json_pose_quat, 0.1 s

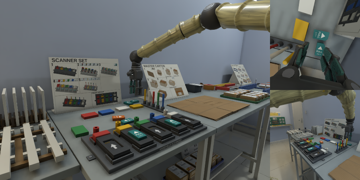R 940 -403 84, -1 1 -100, 99 -13 -2, 48. Base. Camera 187 332 297, 71 -68 -19, -69 -72 2
{"arm": {"position": [0.940, -0.403, 0.084], "rotation": [0.007, -0.753, -0.658, 0.004], "gripper": 0.048}, "base": [0.000, 0.000, 0.000]}

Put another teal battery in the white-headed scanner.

{"arm": {"position": [0.961, -0.412, 0.063], "rotation": [0.001, -0.723, -0.691, 0.001]}}
